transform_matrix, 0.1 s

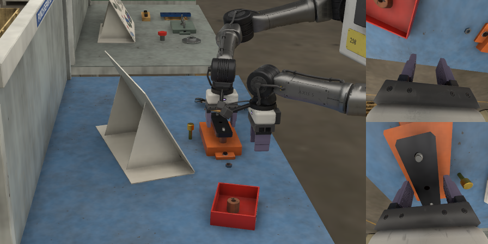R 556 -38 72, 0 0 -100, 98 -20 0, 68. L 561 268 140, -1 0 -100, -21 -98 0, 46. Base. Camera 1174 1531 787, -27 -88 -39, -96 29 2
right matrix: 0.201 0.980 0.001 0.556 0.980 -0.201 -0.003 -0.038 -0.003 0.001 -1.000 0.072; gripper: 0.068
left matrix: 0.977 -0.213 -0.005 0.561 -0.213 -0.977 0.000 0.268 -0.005 0.001 -1.000 0.140; gripper: 0.046
base: 0.000 0.000 0.000

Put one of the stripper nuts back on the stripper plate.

right matrix: 0.203 0.979 0.001 0.556 0.979 -0.203 -0.002 -0.038 -0.002 0.001 -1.000 0.075
left matrix: 0.977 -0.213 -0.006 0.561 -0.213 -0.977 -0.001 0.268 -0.006 0.002 -1.000 0.140
